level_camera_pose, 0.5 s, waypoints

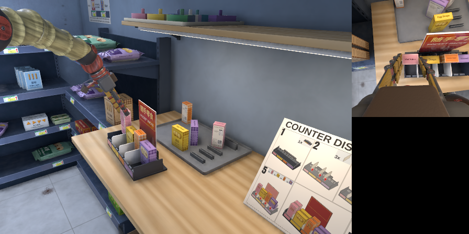R -221 394 997, 39 88 25, 52 1 -86, 48. Base. Camera 565, 1 39 92, 100 -2 0
R445598499539588525552501414048 B500500500

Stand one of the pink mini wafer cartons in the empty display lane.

R445609499540588525552501414059
